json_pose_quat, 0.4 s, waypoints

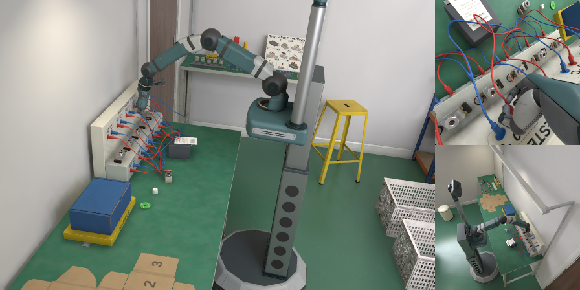R 724 -90 986, 38 -59 -71, -6 75 -66, 0, tips 17 36 106, 19 55 108, 7 43 74. Base. Camera -4 1718 1824, 15 -87 -47, -97 -21 8
{"arm": {"position": [0.724, -0.090, 0.986], "rotation": [0.172, -0.098, 0.919, -0.340], "gripper": 0.000, "thumb": [0.017, 0.036, 0.106], "index": [0.019, 0.055, 0.108], "middle": [0.007, 0.043, 0.074]}, "base": [0.000, 0.000, 0.000]}

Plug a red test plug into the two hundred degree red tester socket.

{"arm": {"position": [0.735, -0.090, 0.986], "thumb": [0.018, 0.047, 0.101], "index": [0.021, 0.042, 0.101], "middle": [0.007, 0.043, 0.071]}}
